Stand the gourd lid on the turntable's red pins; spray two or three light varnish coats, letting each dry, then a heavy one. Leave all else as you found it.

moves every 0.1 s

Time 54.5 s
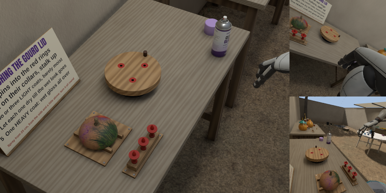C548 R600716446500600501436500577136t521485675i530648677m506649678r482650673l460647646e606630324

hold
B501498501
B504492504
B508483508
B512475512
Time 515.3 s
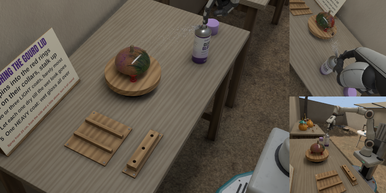C548 R580725559520598496404521517000t546611634i541656672m508557591r486553584l469553577e625658462

hold
hold
hold
hold
hold
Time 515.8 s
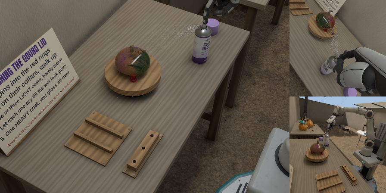C548 R580725559520598496404521517000t546611634i541656672m508557591r486553584l469553577e625658462

hold
Ri499496501
hold
hold
R501506499i499496502
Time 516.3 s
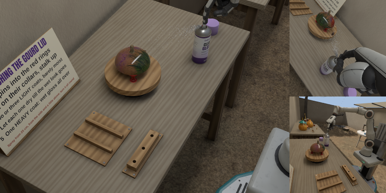C548 R580725559520598496404521517000t546611634i541656672m508557591r486553584l469553577e625658462

R499496499
R497485499
R497484499i500498501
R498486499i501503499
R500493499
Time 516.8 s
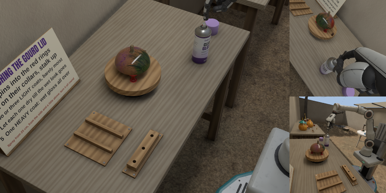C548 R579719559525597495405525517000t546611634i540653673m508557591r486553584l469553577e624658463

hold
hold
hold
R501495499
R501490499
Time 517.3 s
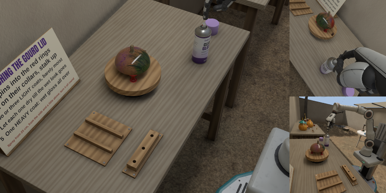C548 R579718558526596495405526517000t546611634i541655673m508557591r486553584l469553577e624658463

R500489500
R500491500
R500495499
hold
hold
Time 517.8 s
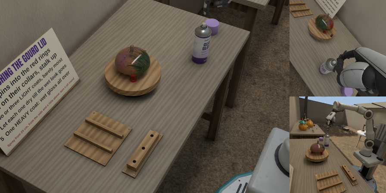C548 R579715559526596495405526517000t546611634i541655673m508557591r486553584l469553577e623659463

hold
Rt500491511i499500501m500499506
Rt496462533i496497502m499502535r500501501
Rt487410545i494493504m500536574r500500502l501500502
Rt483400531i494493504m501582576r500502507l501501504
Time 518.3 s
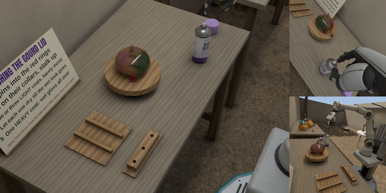C548 R579715559526596495405526517013t543572669i537653675m507560632r486554585l469553578e623659463

Rt483424510i496492504m502578547r500501506l501501504
Rt487460497i499498501m501547512l501500502
Rt491478495m501523500r500501502l501500502
Rt495487496l501501502
Rm500509499r500501502
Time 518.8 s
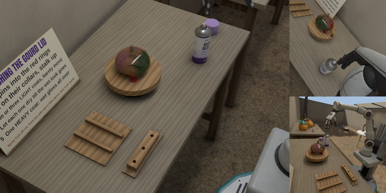C548 R579715559526596495405526517136t522487676i534649677m509646679r487555591l470554583e623659463

R499497499500500501500t500506500i500492501m500491499r499502503l500501502
R496494499499501502500t500514501i500488501
R490496500496501505500t500516501i500488500m500488500
R482503501493501508500t500513500i500489499m500489500
R477511501491502510500t500506500i500489500m500488500
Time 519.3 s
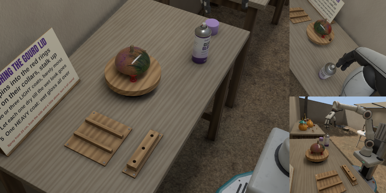C548 R574714559519598490404520517110t521502677i534633678m509634678r486557594l470555585e623660467

R474513501490503512500t500506500i500494500m500495500
R475513501491503512500i500495500m500495500
R476512500491503512500t500508500m500498500r500500499l500500499
R480510499492502510500t500502500i500498500l501500500
R485508500495501508500m500499500
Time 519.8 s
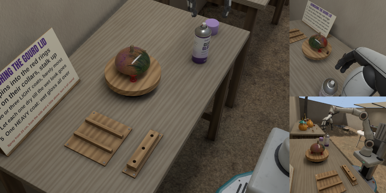C548 R560721558499596472402504519093t522511677i534624678m509625678r486557594l470555584e621664476

R491504500497501505500
R496501499
Rt500499500
hold
hold
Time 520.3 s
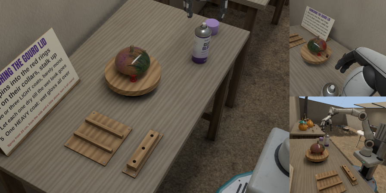C548 R557722558494595470402501520094t522509677i534624678m509625678r486557594l470555585e620665477

R501509499
R501520499
R501529499
R501534499
R501534499
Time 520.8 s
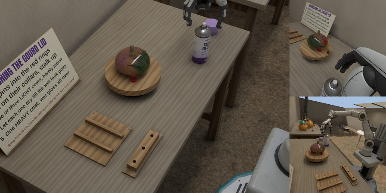C548 R557734559494595469402500520094t522509677i534624678m509625678r486557594l470555585e620665477

R501532499
R501526498
R501521498
R501510499
R500502499
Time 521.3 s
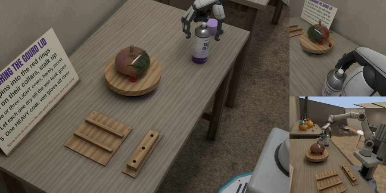C548 R557747558494595469402501520094t522509677i534624678m509625678r486557594l470555585e620666479

hold
Rt500503500i500496500m500497500
Rt500505500i500494500m500495500
Rt500505500m500495500
Rt500505500i500495500m500495500
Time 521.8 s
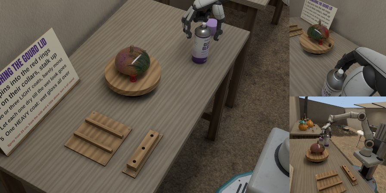C548 R557747558494595470402500520085t522513677i534619678m509620678r486557594l470555585e620666479

Rt500504500i500495500m500495500
Rt500504500i500495500m500495500
Rt500504500i500495500m500495500
Rt500504500i500495500m500495500
Rt500504500i500495500m500495500
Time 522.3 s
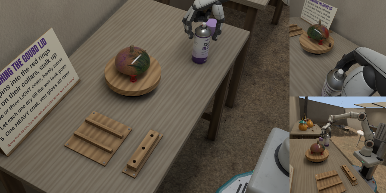C548 R557747558494595470402500520071t522519677i534611678m509613678r486557594l470555585e620666479

Rt500504500i500495500m500495500
Rt500504500i500495500m500495500
Rt500504500i500500501m500495500
Rt499504500i500501500m500495500
Rt500504500i500497500m500498500
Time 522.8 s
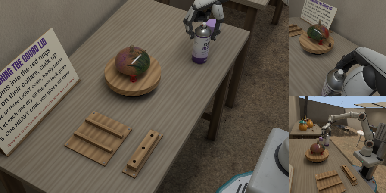C548 R557747558494595470402500520062t522524677i534608679m509606678r486557594l470555585e620666479

Rt501515498i499491499m500493498r500500497l500501497
Rt502527495i499485498m500487496r500500496l501500496
Rt502530493i498485497m500485495r500500496l501501496
Rt502532493i498482496m499483495r500500496l501501496
R501499499r500500496l501501496
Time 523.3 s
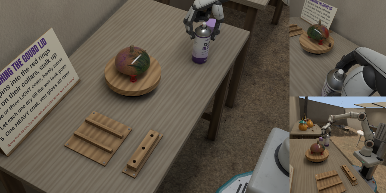C548 R557747558494595470402500520058t522527676i534606678m509605678r486557589l470556580e620666479

Rr500501496l500501497
Rr500501496l500501497
R501498499
R503490500r500501496l500501497
R507482503500499501500
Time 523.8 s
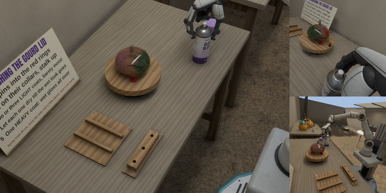C548 R557746559494595470402501520057t521526677i534605678m508605678r486558583l470558575e620666479

R521483510500494501500
R536491516500490500500r499502498l500501498
R542496520499489500500
R540498519499489500500
R529504513499492500500
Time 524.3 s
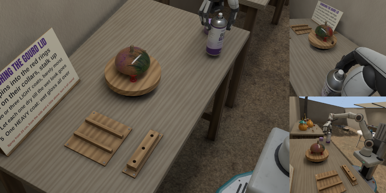C548 R574742567498595470400499504057t521526677i534605678m508605678r486560580l469559572e624673489

R516507506499496499500
R506505501500498499500
hold
hold
hold
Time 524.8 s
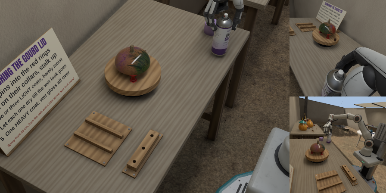C548 R579744569500595469400500500057t521526677i534605678m508605678r486560580l469559572e625675492

hold
R500500499
R500502499
R500503499
R500504498
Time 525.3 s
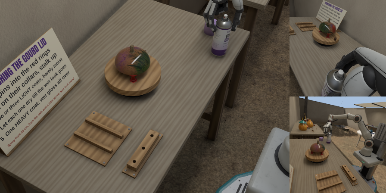C548 R579746569500595469400500500057t521526677i534605678m508605678r486560580l469559572e625675492

R500504498
R501504499
R501503499
R500498499
hold
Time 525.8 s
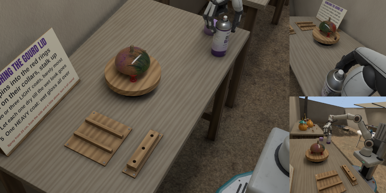C548 R578747569500595469400500500057t522526677i534605678m508605678r486560580l469559572e625675492

hold
hold
R501498499
hold
R501499499t501524495i499488498m500488497r500501499
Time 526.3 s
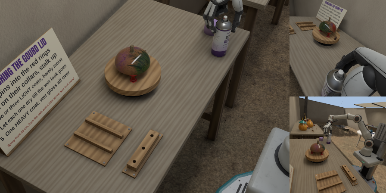C548 R579747569500595469400500500057t522526677i534605678m508605678r486560580l469559572e625675492

Rt500508499i500496499m500496499r500501500
Rt500499500i500501500m500501500r500499500
Rt500499500i500501500m500501500r500499500
Rt500499500i500502500m500502500
Rt500498500i500502500m500502500
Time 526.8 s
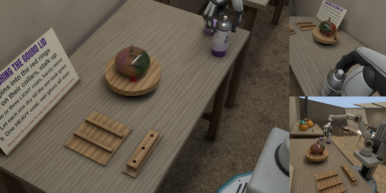C548 R579747569500595469400500500063t522524677i534608678m508608678r486559580l469559572e625675492

Rt500495500i500505500m500505500r500500502l500499502
Rt500493500i499508500m500508500r500499505
Rt500495500l500499506
Rt500498500i500503500m501503500r500498509l502496506
Rl501498508
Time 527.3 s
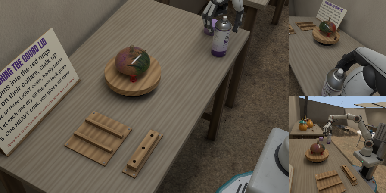C548 R579747569500595469400500500077t521517677i533616678m509615678r486557588l469556579e625675492

Rr500499506
Rr500500503l500501504
Rr500500503l501500502
hold
hold
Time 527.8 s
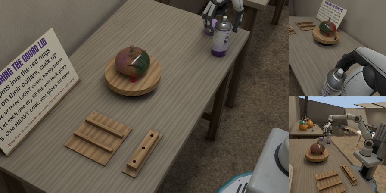C548 R579747569500595469400500500077t521517677i534616678m509615678r486557594l470556584e625675492

hold
R500499498
R500498498
hold
hold
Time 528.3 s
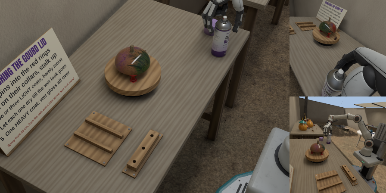C548 R579747569500595469400500500077t521517677i534616678m509615678r486557594l470556584e625675492

hold
R500488499
R500475499
R500461499
R501453499
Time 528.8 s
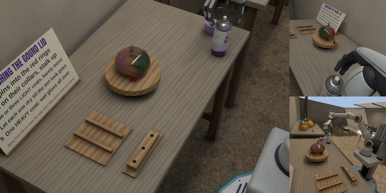C548 R578735569500595469400500500077t521517677i534616678m509615678r486557594l470556584e625674491

R503448497
R509451494
R522461487499502500500
R535474479499505500500
R542484475499506500500
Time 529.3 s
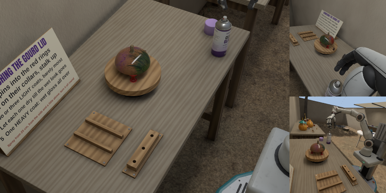C548 R590715562498595470400500505077t521517677i534616678m509615678r486557594l470556584e629669485

R541488475499505500500
R532493481499504500500
R523496486499502499500
R512498492
R504500497499500499500
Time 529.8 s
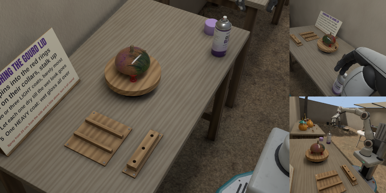C548 R602711555496595470401499510077t521517677i534616678m509615678r486557594l470556584e634663474

hold
R500500499
hold
hold
hold
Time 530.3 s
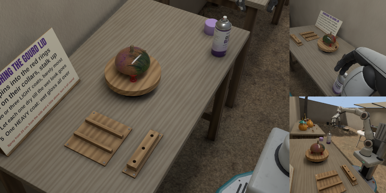C548 R603712555497595469401500510077t521517677i534616678m509615678r486557594l470556584e634663474

hold
hold
hold
hold
hold
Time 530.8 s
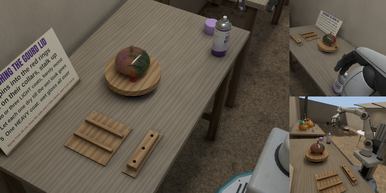C548 R602712555497595469401500510077t521517677i534616678m509615678r486557594l470556584e634663474

hold
hold
hold
hold
hold
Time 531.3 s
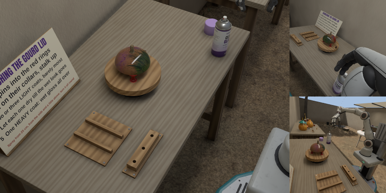C548 R602712555497595469401500510077t521517677i534616678m509615678r486557594l470556584e634663474

done
